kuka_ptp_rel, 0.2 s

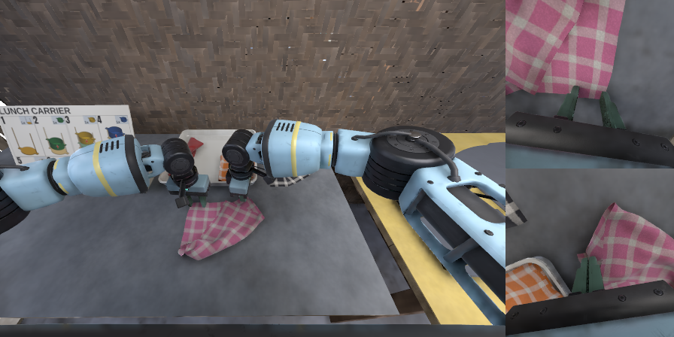R joints 115 4 -102 75 91 -77 -9, 521 32 837, 0 0 -100, -99 16 0, 1. L joints 107 39 -94 100 80 -81 58, 508 187 821, 0 0 -100, 6 100 0, 36. Torso joints 400. Base. Head 0 46. Camera 197 0 1306, 70 0 -72, 0 -100 0

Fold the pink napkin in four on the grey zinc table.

R: GRIP(0.0)
L: PTP_REL {A1 -0.66, A2 -0.19, A3 -0.17, A4 -0.45, A5 -0.50, A6 0.47, A7 0.75}
